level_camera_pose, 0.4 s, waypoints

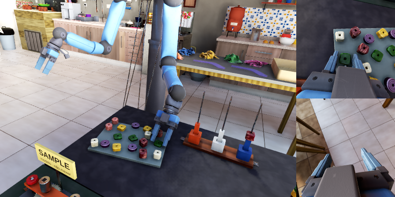R -571 348 1021, -38 82 -43, -75 0 67, 94. L 78 503 641, -32 77 -56, -87 0 50, 46. Base. Camera 536, 3 43 90, 100 -6 0
R357587505462582457425500567094 L519626410468577444413500550046 B500500500

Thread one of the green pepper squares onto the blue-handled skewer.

L520626410468576444413500549031
